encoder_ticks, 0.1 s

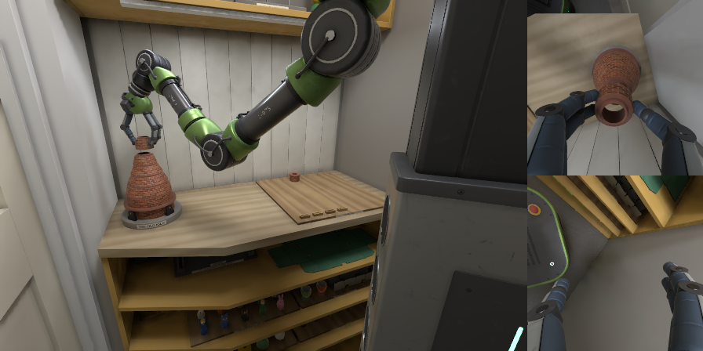R joints -25 -26 122 11 -105 26, 310 -107 738, 45 8 -89, 89 -4 45, 126, tips 0 -75 146, 12 74 147, -12 74 147. L joints 81 46 91 -18 -100 -161, 148 837 1092, -1 -1 -100, -32 95 -1, 43, tips 0 30 145, 12 -30 146, -12 -31 146. Torso joints 585. Base. Camera -437 160 1239, 87 37 -32, 39 -92 0
1762,1750,3431,2171,853,2347,126,0,-75,146,12,74,147,-12,74,147,2965,2569,3085,1843,907,211,43,0,30,145,12,-30,146,-12,-31,146,585,0,0,2048

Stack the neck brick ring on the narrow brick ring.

1762,1750,3431,2171,853,2347,126,0,-75,146,12,74,147,-12,74,147,2971,2558,3078,1845,922,210,29,0,5,137,12,-9,140,-12,-9,140,585,0,0,2048
